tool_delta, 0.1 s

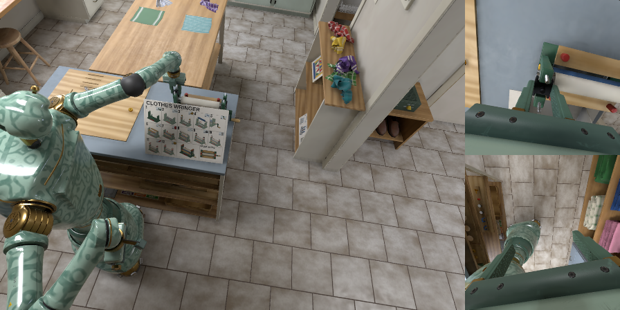R -285 947 202, 1 100 0, 12 0 -99, 110. L -221 1043 1069, 0 100 0, 99 0 -13, 31. Base. Camera 1219, 7 84 54, 100 -9 0

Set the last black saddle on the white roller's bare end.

R500500500 L500500512500500500469 B500500500
